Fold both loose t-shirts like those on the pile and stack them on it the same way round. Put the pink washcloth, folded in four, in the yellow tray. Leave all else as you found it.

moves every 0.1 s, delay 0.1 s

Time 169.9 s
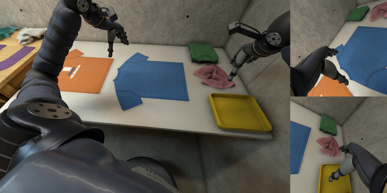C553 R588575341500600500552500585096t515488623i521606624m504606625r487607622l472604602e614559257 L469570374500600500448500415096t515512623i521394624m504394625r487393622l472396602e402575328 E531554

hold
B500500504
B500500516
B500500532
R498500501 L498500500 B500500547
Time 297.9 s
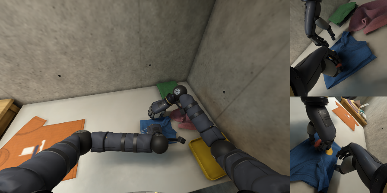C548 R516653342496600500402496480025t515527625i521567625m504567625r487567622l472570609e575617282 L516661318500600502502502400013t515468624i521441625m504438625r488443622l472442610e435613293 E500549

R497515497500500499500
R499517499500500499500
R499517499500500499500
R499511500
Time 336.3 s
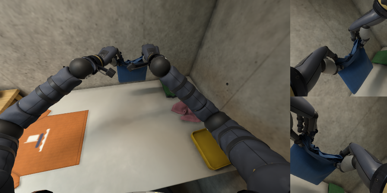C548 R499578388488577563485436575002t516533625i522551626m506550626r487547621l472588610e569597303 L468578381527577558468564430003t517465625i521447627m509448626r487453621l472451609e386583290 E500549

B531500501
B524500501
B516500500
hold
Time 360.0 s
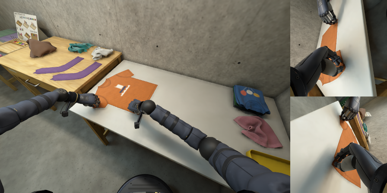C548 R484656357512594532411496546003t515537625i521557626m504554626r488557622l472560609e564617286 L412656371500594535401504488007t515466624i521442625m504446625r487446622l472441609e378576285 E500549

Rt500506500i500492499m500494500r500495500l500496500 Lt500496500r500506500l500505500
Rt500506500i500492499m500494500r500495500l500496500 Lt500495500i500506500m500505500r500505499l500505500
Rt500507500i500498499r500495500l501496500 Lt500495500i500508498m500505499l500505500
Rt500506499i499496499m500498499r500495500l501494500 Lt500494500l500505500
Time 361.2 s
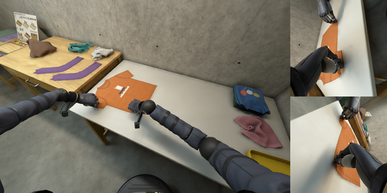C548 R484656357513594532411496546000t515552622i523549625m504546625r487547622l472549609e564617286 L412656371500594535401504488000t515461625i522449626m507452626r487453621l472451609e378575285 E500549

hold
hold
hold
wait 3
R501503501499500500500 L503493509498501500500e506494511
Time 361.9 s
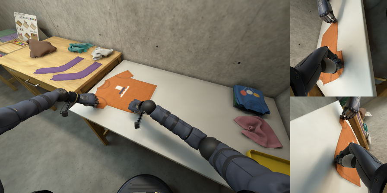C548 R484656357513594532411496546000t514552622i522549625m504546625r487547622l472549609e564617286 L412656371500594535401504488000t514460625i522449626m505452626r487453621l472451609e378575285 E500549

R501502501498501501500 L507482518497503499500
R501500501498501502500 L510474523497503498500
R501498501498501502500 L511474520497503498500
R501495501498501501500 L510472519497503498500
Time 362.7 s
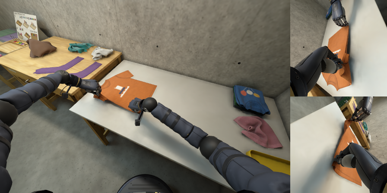C548 R485653357509596527413495549000t514552622i522550625m504546625r487547622l472549609e565616287 L419636384507596527400508495000t514459624i522449626m505452626r487453621l472451609e388569299 E500549

R502488501499501502500 L506470508498500499500
R502484501498500502500 L505469507498500499500
R502481502 L506469507498500498500
R503478502499500501500 L506469507
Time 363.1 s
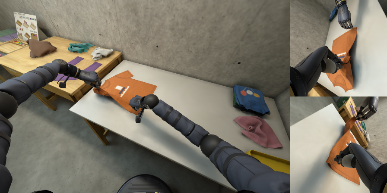C548 R486647358507597525413494549000t514552622i522550625m504546625r487547622l472549609e566614289 L422623387509597524401510495000t514459624i522449626m505452626r487453621l472451609e390562302 E500549

R504475502499501502500t500491502i499501501m500505501r500504500l500504500 L506469506498500499500
R505471502499501502500i500501501m499505501 L507467505
R506469502498500502500t499491501i500501500 L507466505499501499500e506483507
R506466502t499494500i500498499 L506466504499501499500e506481507
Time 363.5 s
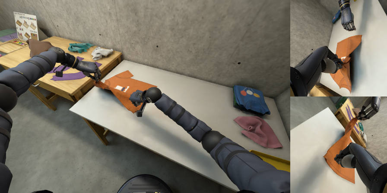C548 R488636359505597523414493550000t514550622i523553626m504547624r488550622l472552609e568611292 L425609390510597522401511495000t514459624i522449626m505452626r487453621l472451609e393556305 E500549

R506464502499500501500t499493501i500499500m499504502 L506466504498500499500
R507460502499500502500t499494500i501501500 L506465503498500499500
R508459502499500502500t498496500i501501500 L506465502499500499500
R508456502499500501500 L506464501499500499500
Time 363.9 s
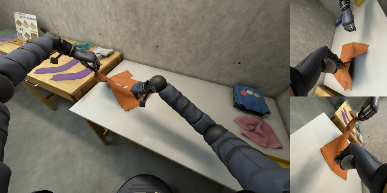C548 R490619360503598522414491550000t514548621i523550626m503546624r487551622l472553609e570605297 L427594391512597519401513495000t514459624i522449626m505452626r487453621l472451609e395549307 E500549

R507454502499500501500t498497500 L506463500
R507452503499500502500i501502501 L506463499
R508455503m498505503 L505465499499500499500
R505471501499500501500t497497500i501503501 L504478499
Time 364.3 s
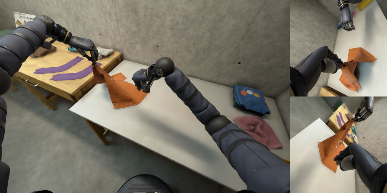C548 R494599361500598521414490550000t514547620i524550626m503546624r487551622l472553609e570597304 L430578391513597519401514495000t513458624i522450626m505452626r487453621l472451609e398542308 E500549

Rt497496500 Le501494499
R500500500 L500500500
hold
Rt499504498i499496498m500499499
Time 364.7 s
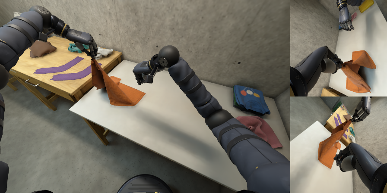C548 R494595361500598520414490550000t512544620i525552626m502550626r487551622l472553609e569595305 L431575391513598518401514495000t513458624i522450626m505452626r487453621l472451609e398541308 E500549

Rt501518492i498488496m501495497
Rt503529484i497482492m501492495
Rt502523488i496487494m501492496
Rt500509495i500494497m501495497
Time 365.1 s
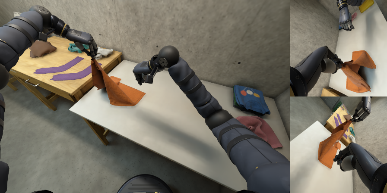C548 R494595361500598520414490550000t511554616i520546624m501551626r487551622l472553609e569595305 L431575391513598518401514495000t513458624i522450626m505452626r487453621l472451609e398541308 E500549

Rt501501499i505498500m501496498
Rt499493502i506503502m501498499
Rt497489503i502506502m501499500
Rt497490503
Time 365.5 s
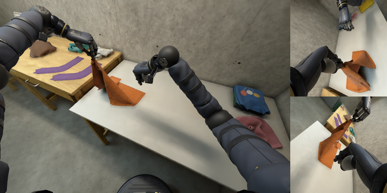C548 R494595361500598520414490550000t512553616i524547625m501551626r487551622l472553609e569595305 L431575391513598518401514495000t513458624i522450626m505452626r487453621l472451609e398541308 E500549

hold
hold
hold
hold
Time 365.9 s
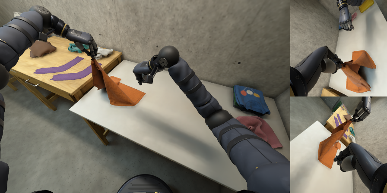C548 R494595361500598520414490550000t513550617i523547625m502550626r487551622l472553609e569595305 L431575391513598518401514495000t513458624i522450626m505452626r487453621l472451609e398541308 E500549

hold
Ri502505502
hold
hold
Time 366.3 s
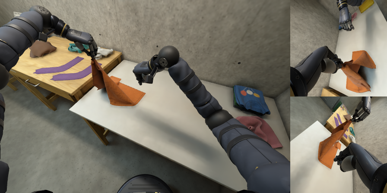C548 R494595361500598520414490550000t513550617i524547625m502550626r487551622l472553609e569595305 L431575391513598518401514495000t513458624i522450626m505452626r487453621l472451609e398541308 E500549

R501500499 L501500499
R501500498 L501500498 B502500502
R501500496m501500499 L501499496 B504500503
R502500495500501500500 L502500495 B506500504
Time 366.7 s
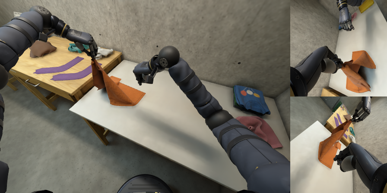C548 R495595360500598520414490550000t513550617i524549625m502550626r487551622l472553609e570596305 L431575391513598518401514495000t513458624i522450626m505452626r487453621l472451609e397541308 E500549

R503500493 L503500495500501500500 B507500505
R504500492 L504500494 B508500506
R505499490500501500500 L506499492500501500500 B510500507
R506500489 L507499491500501500500 B511500508
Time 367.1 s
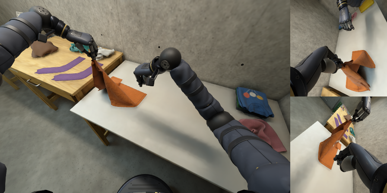C548 R496595357500598520415490551000t513550617i525550626m503550625r487551622l472553609e572597304 L432575388513598518401514496000t513458624i522450626m505452626r487453621l472451609e394541305 E500549

R507500488500502500500i501503501 L508500491500502500500 B512500509
R508500487m500499500 L510501490 B513500509
R509500486500502500500 L511500489500501500500 B515500510
R509500485i501501500 L512499489500502500500 B516500510
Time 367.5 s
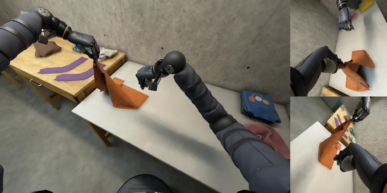C548 R499594352500598520416489553000t514548618i525552626m503550625r487551622l472553609e575599302 L436575384513598518401514498000t513458624i522450626m505452626r487453621l472451609e390542303 E500549

R509500484500502500500 L511499489500502500500 B516500511
R510500484500502500500 L512500489500502500500 B516500511
R510500483500502500500t496496502i499499500 L512500488500503499500e495497495 B516500512
R510500482499502499500i498498500 L513500487500503499500 B516500511
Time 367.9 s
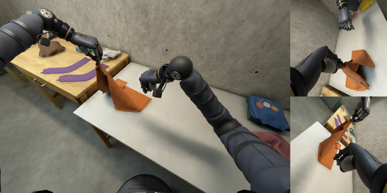C548 R503595344501598521418489555000t514548618i526552626m503549625r487551622l472553609e579601299 L441575379514598517401514502000t513458624i522450626m505452626r487453621l472451609e387541301 E500549

R510500483499503499500i497498499m501500499 L513499488500502500500 B516500511
R510500483500503500500t495497501i498498499 L513500488500502500500 B517500511
R510500484500502500500 L513500489500502500500 B516500511
R509500485500502500500 L512500489499502500500 B515500511
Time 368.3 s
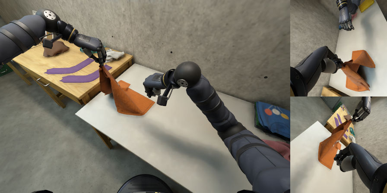C548 R508595337502598520420489559000t514548618i524551626m503550625r487551622l472553609e583603296 L447575374515597517401514505000t513458624i522450626m505452626r487453621l472451609e386541299 E500549

R509500484500502500500 L512499489500503500500 B514500510
R509499485500502500500 L512499489 B514500509
R508499487500502500500t495497502i499498500 L511500491500502500500 B513500509
R508500488499502500500 L510500492499502500500 B511500508
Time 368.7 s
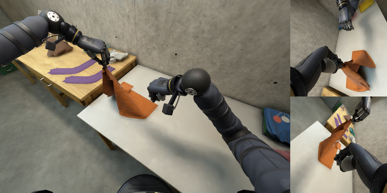C548 R511594331502598521422489561000t514548618i524552626m503550625r487551622l472553609e586604293 L452575369515597516401514508000t513458624i522450626m505452626r487453621l472451609e385541298 E500549

R507501489499502500500 L510500493500502500500 B510500507
R506500490500502500500 L509499493500502500500 B509500505
R505499492 L508499495 B507500505
R505500494500501499500 L507500497500501500500 B505500504
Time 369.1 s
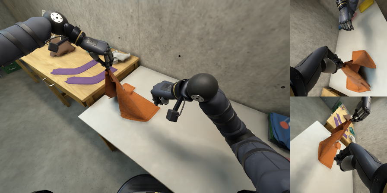C548 R514595326503598520423489563000t513548619i524552626m503550625r487551622l472553609e588605290 L456575366515598515402514511000t513458624i522450626m505452626r487453621l472451609e386541298 E500549

R504500495 L505500497 B504500503
R503500496500501500500 L504500498500501499500
R503500498 L503500500
R503499499500501500500 L503500500500501500500
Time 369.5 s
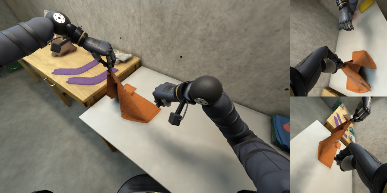C548 R516595324504598520424490564000t513548619i523552626m503550625r487551622l472553609e589605289 L458575365516597515402514512000t513458624i522450626m505452626r487453621l472451609e386541299 E500549

R501499500
hold
hold
hold
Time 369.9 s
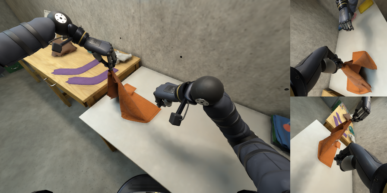C548 R516595324504598520425490565000t513548619i523552626m503550625r487551622l472553609e589605289 L459575365516598515402514513000t513458624i522450626m505452626r487453621l472451609e386541299 E500549

hold
hold
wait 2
R485513501499505500500i500498499 L500503502
R470526501498510501500t495492501i501502500m500503500r500504500l500504501 L501506504
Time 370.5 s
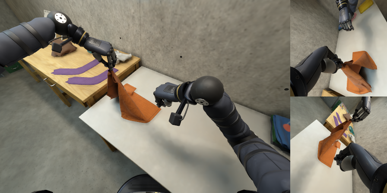C548 R514597325504598519427490567000t513548619i524552626m503550625r487551622l472553609e587606289 L459575366516598515402514513000t513458624i522450626m505452626r487453621l472451609e386541299 E500549

R463531502498512501500t495480502i501512502m500511500r500512501l499512501 L501507506500499500500
R464530502499512501500t495471502i501518502m500519500r500516500l500520500 L500507507
R467530502499511501500t499476502i500518501m500518500r500517500l500514500 L501507506500499500500
R469528503499511501500t502487501i499512499m500513500r500512499l501509500 L503507505
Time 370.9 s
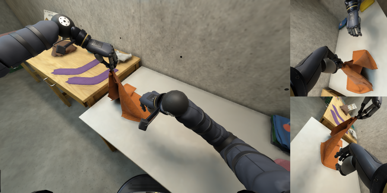C548 R499610326506599516440491579030t509523622i525568628m503567625r487567622l472570610e574613288 L459578368516598515402514512000t513458624i522450626m505452626r487453621l472451609e388543301 E500549

R471527504499511501500t503496501i498506498l501505499e475509497 L503507506500499500500
R472526505499511502500i498502499m501502500r500503500e481502503 L502507507501498500500
R474525506498511502500t502501501e482501503 L502508507
R477523507498511502500t502501501 L503508507500499500500t507463480
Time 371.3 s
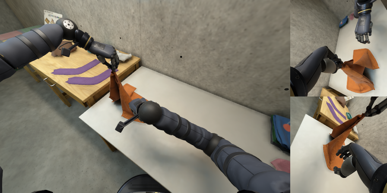C548 R487621328506599512454492588040t512519623i522574626m504573625r487574622l473575609e564615289 L460582371516597516402514510000t513458624i522450626m505452626r487453621l472451609e390544302 E500549

R479522508499510502500i499500499 L503508507500499500500
R480522510499510501500 L503508506500498500500
R482521511499510501500 L503508506
R483520510499509502500t501500501 L504508507501498500500
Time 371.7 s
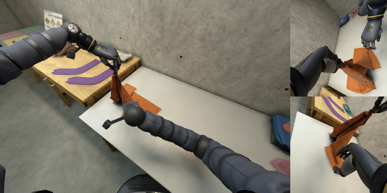C548 R478631332506599509468494595039t513520623i522574625m504573625r487574622l473575609e555617287 L461585374515597516401514508000t513458624i522450626m505452626r487453621l472451609e392546304 E500549

R485519511499509502500 L504508508
R486518511499509502500t502501501 L504509507501498500500
R487518511499509502500e487496504 L504509507502498499500
R487517511499509502500t501501500e490491510 L505509508502498499500
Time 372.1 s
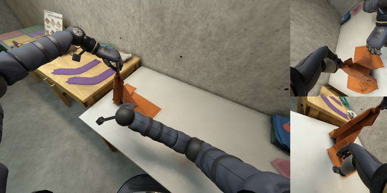C548 R471639337504600506481495598038t515520624i522574625m504573625r487574622l473575609e548617286 L463589378515597518401515506000t513458624i522450626m505452626r487453621l472451609e393548305 E500549

R488516512499509502500e490489512 L505509509502498499500
R489515512498509502500e490490511 L505510508503497499500
R491514513498508502500e490490511 L504510508503497499500
R492513513499508502500e491489510 L504509508503497499500
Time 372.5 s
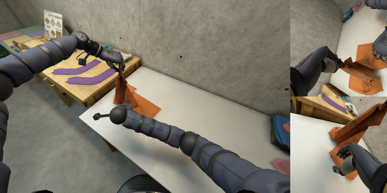C548 R466646342502600503495497600038t515521624i522574625m504573625r487574622l473575609e543612291 L465593381516596522401516502000t513458624i522450626m505452626r487453621l472451609e395550306 E500549

R494513514499508502500e492488510 L506510508503497499500
R496511514499507502500e493489510 L506510508503498499500
R498506509500505501500e496493506 L504506505
R499502503500502501500
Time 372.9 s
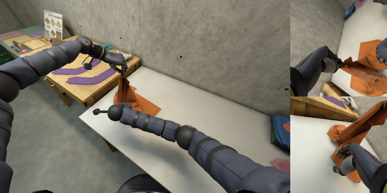C548 R465651347501600502505498600038t515521624i522574625m504573625r487574622l473575609e540608295 L467597385517595526401517500000t513457624i522450626m505452626r487453621l472451609e396552307 E500549

L500499499500499500500
hold
L500500500
R501500500
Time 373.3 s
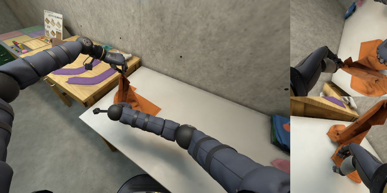C548 R464651348500600502505498600038t515521624i522574625m504573625r487574622l473575609e540608295 L467597385516595526401517499000t513457624i522450626m505452626r487453621l472451609e396552308 E500549

hold
hold
hold
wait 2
R501501512500505500500e495489509
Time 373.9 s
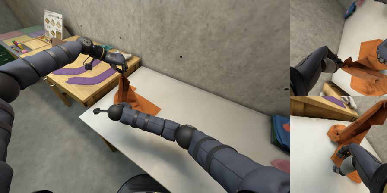C548 R464651348500600502505498600038t515521624i522574625m504573625r487574622l473575609e540608295 L467597385516595526401517499000t513457624i522450626m505452626r487453621l472451609e396552307 E500549

R502502523500510500500e490480516
R502503524500510500500e489479515
R501505518500507500500e491484511
R501506510e495490507
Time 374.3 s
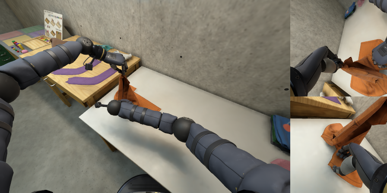C548 R465653357500600501518499598038t515521624i522574625m504573625r487574622l473575609e536600301 L468597385516595526401517499000t513457624i522450626m505452626r487453621l472451609e396553307 E500549

R501507504e498494505
R501509502e498497502
R500510502e498498501
R500507500
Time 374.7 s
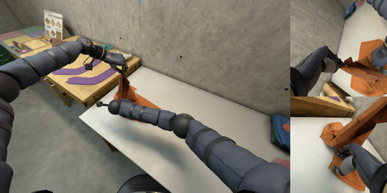C548 R465656358500600501518499598038t515521624i522574625m504573625r487574622l473575609e535599302 L467597385516595526401517499000t513457624i522450626m505452626r487453621l472451609e396553307 E500549

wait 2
Ri499499500
Rm500501500
hold
Rt501504500i500495500m500496500r500495500l500494500
hold
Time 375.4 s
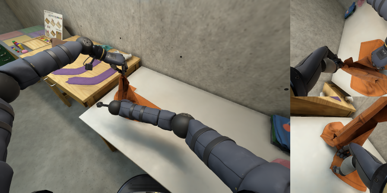C548 R465656358500600502518499598037t514521624i521573625m504573625r487574622l473575609e536598302 L467597385516595526401517499000t513457624i522450626m505452626r487453621l472451609e396553308 E500549

Ri500495500m500496500r500495500l500494500
Rt500504500i500495500m500495500r500495500l500495500
Ri500495500r500495500l500495500
Rt500504500i500495500m500496500r500495500l500496500
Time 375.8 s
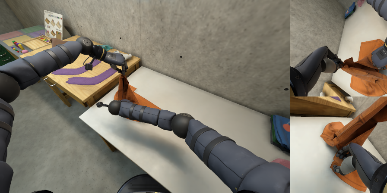C548 R465656358500600501518499598028t515524624i521567626m504567625r487567622l472567609e536598302 L467597385516595526401517499000t513457624i522450626m505452626r487453621l472451609e396553308 E500549

Rt500504500i500494500m500495500r500495500l500496500
Rt500505500i500494500r500495500l500496500
Rt500505500i500494500m500495500r500495500l500496500
Rt501505500i500494500m500495500r500495500l500496500
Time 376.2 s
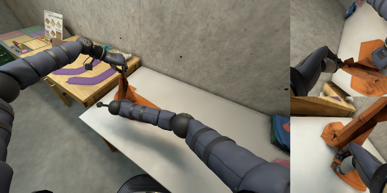C548 R465656358500600501518499598019t514527624i521560626m504562625r487561622l472562609e536598302 L467597385516595526401517499000t513457624i522450626m505452626r487453621l472451609e396553308 E500549

Rt501506500i500494500r500495500l500496500
Rt501506500i500494500m500495500r500494500l500496500
Rt500506500i500493499m500495500r500494500l500496500
Rt500506500i500493498m500495500r500494500l500496500
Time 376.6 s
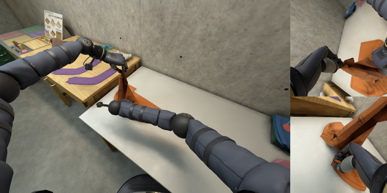C548 R465656358500600502518498598008t515532625i521553626m504556625r487554622l472557609e536598302 L467597385516595526401517499000t513457624i522450626m505452626r487453621l472451609e396553308 E500549

Rt500506500m500495500r500494500l500496500
Rt500502499i500496499m500495500l500495500
Rm500495500l501495500
Rt501505499i500498500m500499500
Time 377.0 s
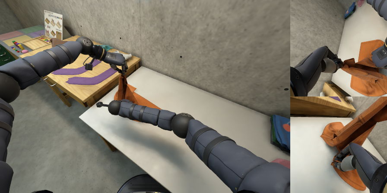C548 R465656358500600502518499598003t515533625i521550626m504551626r487548622l472552609e536598302 L467597385516595526401517499000t513457624i522450626m505452626r487453621l472451609e396553308 E500549

Rt502521494i499492497m500497498
R501503500t504534486i498486493m501494495
Rt506542479i498480490m501490494
Rt506542479m501489494
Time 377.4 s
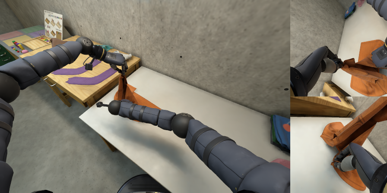C548 R465656358500600502518498598000t515535625i523549625m504551625r487547622l473549609e535598303 L467597385516595526401517499000t513457624i522450626m505452626r487453621l472451609e396553308 E500549

Ri496481490
Rt506540479i497478489
Ri498477489
hold
hold
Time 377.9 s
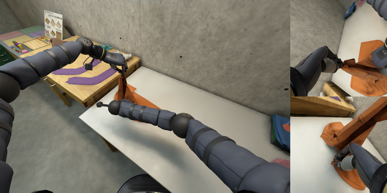C548 R465656358500600502518498598000t515537625i521551626m506551625r487547622l473549609e535598302 L467597385516595526401517499000t513457624i522450626m505452626r487453621l472451609e396553308 E500549

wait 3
R503497496501497499500e509496505 L499498498
R506491492502492499500e519492511 L499496496499501500500
R508487489502490500500e525493510 L499494494
R509485488501489500500e526497507 L500493493499501500500
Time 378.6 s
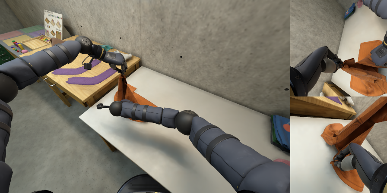C548 R467653355500600504509496599000t515537625i521551626m506551625r487547622l473549609e543596305 L467596383517595525401517500000t513458624i522450626m505452626r487453621l472451609e395552306 E500549

R511484488501489500500e527501503 L500493493
R513483489501488500500e529501502 L499494493499501500500
R516483489501487500500 L499494494499501500500
R518482488501487499500 L499494493499502500500
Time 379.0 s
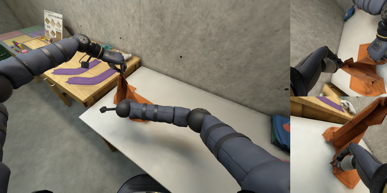C548 R473646350500600506491494599000t515537625i521551626m506551625r487547622l473549609e555596307 L467593380517596524401517501000t513458624i522450626m505452626r487453621l472451609e394550306 E500549

R521481487501487498500 L500493492
R523481485501486498500e519495501 L499492492499501500500e496493497
R526480484502485498500e538486501 L499492492499501500500e497493497
R529479483502484498500e542480502 L499492492499502500500e497495497
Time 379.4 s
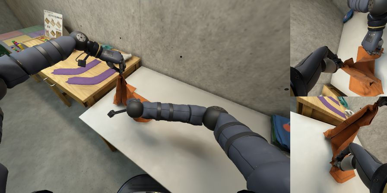C548 R482638344501600509470492595000t515537625i521552626m506551625r487547622l473549609e570592307 L466590377517596522402517503000t513457624i522450625m505451626r487453621l472451609e392548304 E500549

R531479483502484497500e542480499 L499493492498502500500
R530481483502485496500 L500493492
R519487489501491498500 L500495494
hold
